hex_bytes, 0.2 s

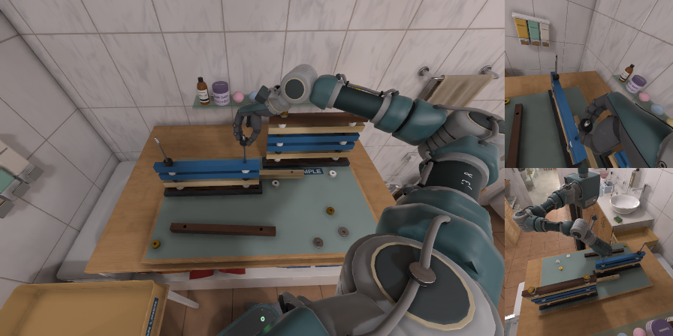R -24 385 442, -23 95 -22, -72 -1 69, 21, tips 15 28 124, 24 64 125, 6 64 125, -10 43 56, -22 42 51. Base. Head -32 50. Camera 1518, 0 76 65, 100 0 0

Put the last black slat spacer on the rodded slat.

76F7FD9C4800800800EFA800800800800800800800800800800800800800800800800800800800800
